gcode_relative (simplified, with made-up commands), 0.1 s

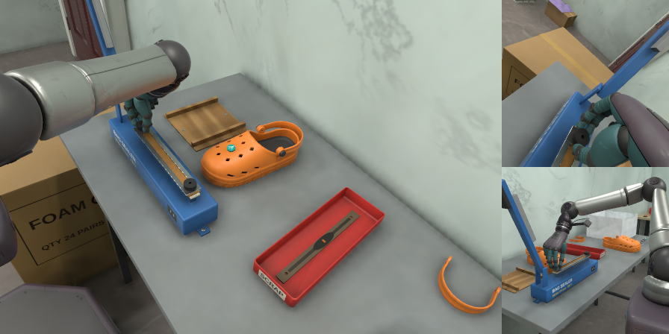R 472 0 907, 0 0 -100, 3 100 0, 19, tips 15 29 124, 24 63 126, 6 63 125, -10 40 63, -21 40 57. Camera 144 -644 1468, 54 47 -70, 73 -68 9

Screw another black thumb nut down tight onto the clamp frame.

G91 G1 X0.0 Y0.0 Z0.0 A0.0 B0.0 C-3.6 S4.3
